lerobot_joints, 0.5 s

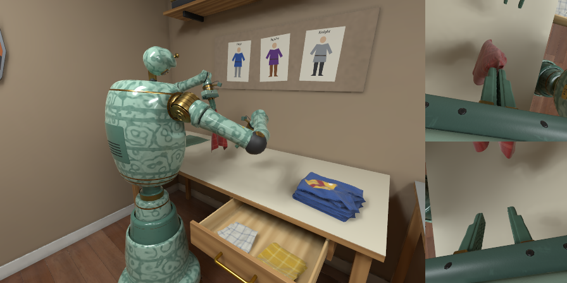R joints 42 58 -33 106 127 -100 -26, 443 -256 959, 0 58 -82, 100 -1 -1, 37. L joints 102 14 -73 88 134 -107 21, 469 -38 1145, -1 -35 -94, -100 -1 1, 2. Torso joints 333. Base. Camera -505 -884 1320, 72 63 -29, 66 -75 -1
{"right_j1.pos": 41.6, "right_j2.pos": 58.3, "right_j3.pos": -32.8, "right_j4.pos": 105.5, "right_j5.pos": 127.2, "right_j6.pos": -99.9, "right_j7.pos": -26.2, "right_grip.pos": 34, "left_j1.pos": 101.7, "left_j2.pos": 14.4, "left_j3.pos": -72.7, "left_j4.pos": 88.0, "left_j5.pos": 134.2, "left_j6.pos": -107.5, "left_j7.pos": 20.6, "left_grip.pos": 2, "t1.pos": 333.3, "forward.pos": 0.0, "left.pos": 0.0, "turn_left.pos": 0.0}

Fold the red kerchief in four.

{"right_j1.pos": 41.7, "right_j2.pos": 58.3, "right_j3.pos": -32.9, "right_j4.pos": 105.1, "right_j5.pos": 127.4, "right_j6.pos": -100.3, "right_j7.pos": -26.6, "right_grip.pos": 34, "left_j1.pos": 102.1, "left_j2.pos": 14.1, "left_j3.pos": -72.7, "left_j4.pos": 87.6, "left_j5.pos": 134.3, "left_j6.pos": -107.5, "left_j7.pos": 20.7, "left_grip.pos": 4, "t1.pos": 333.3, "forward.pos": 0.0, "left.pos": 0.2, "turn_left.pos": 0.0}
